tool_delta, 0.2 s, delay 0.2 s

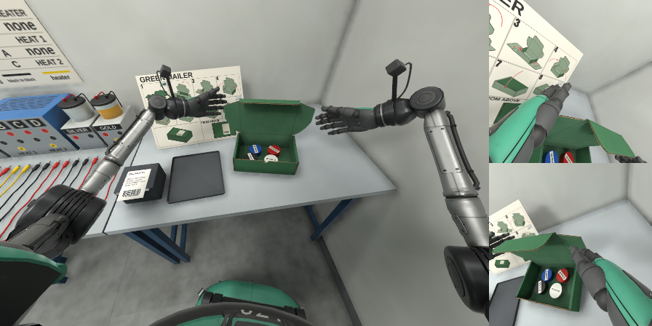R 233 316 409, -83 54 -13, 8 35 93, 30, tips 55 104 74, 27 144 97, 4 153 102, -18 145 98, -40 122 86. L -69 297 541, 99 14 -8, -4 -29 -96, 29, tips 55 -104 75, 27 -143 96, 4 -153 102, -18 -145 98, -40 -123 85. Base. Head 8 42. Camera 509, -1 75 67, 100 2 0

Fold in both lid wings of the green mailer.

R542577479491551496501t501501500i500500500m500500500r500499500l500501499 L500499500500500500501t500501500i500500500m500500500l500500500 B500500500
